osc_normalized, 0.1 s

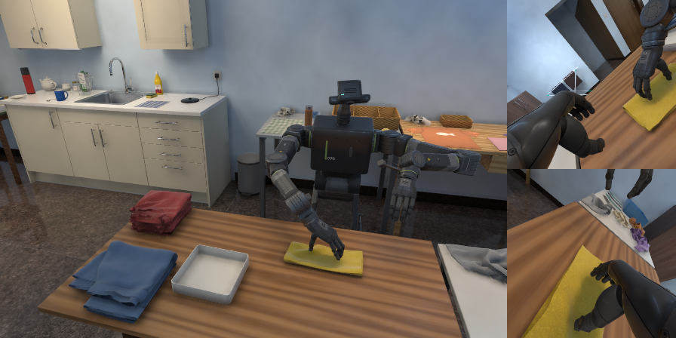R 649 -26 41, 0 0 -100, 4 100 0, 86, tips 15 -4 125, 21 97 126, 4 97 126, -13 98 122, -27 96 106. L 576 202 183, 33 -9 -94, -91 24 -34, 51, tips 15 -14 125, 21 -79 126, 4 -80 126, -13 -80 122, -28 -82 110. Base. Camera 1677 -14 843, -88 -24 -42, -25 97 -2

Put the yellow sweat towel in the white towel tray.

[0.002, 0.000, -0.033, 0.000, 0.000, 0.000, -0.80, 0.000, 0.000, 0.000, 0.000, 0.000, 0.000, 0.000, 0.000, 0.000, 0.000, 0.000, 0.000, 0.000, 0.000, 0.000, 0.000, 0.000, 0.000, 0.000, 0.000, 0.000, -0.05, 0.000, 0.000, 0.000, 0.000, 0.000, 0.000, 0.000, 0.000, 0.000, 0.000, 0.000, 0.000, 0.000, 0.000, 0.000, 0.000, 0.000, 0.000]
